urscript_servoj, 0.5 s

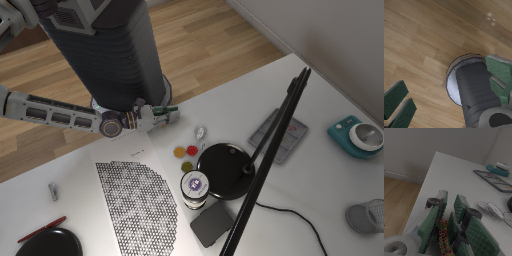R joints 79 95 -118 113 -141 -25 28, 520 -374 29, 76 59 -26, 61 -79 1, 14. L joints 95 48 -79 116 -80 102 -110, 465 142 232, 0 0 -100, 0 -100 0, 112. Torso joints 212. Camera 739 -772 691, -17 47 -87, 96 29 -4
servoj([1.3819, 1.6500, -2.0649, 1.9727, -2.4626, -0.4279, 0.4839]) # right
rq_move(223) # right
servoj([1.6621, 0.8399, -1.3752, 2.0312, -1.3979, 1.7786, -1.9261]) # left
rq_move(0) # left
set_torso([0.212])

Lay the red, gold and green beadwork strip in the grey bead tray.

servoj([1.3823, 1.6679, -2.0479, 1.9935, -2.4793, -0.4023, 0.4991]) # right
rq_move(230) # right
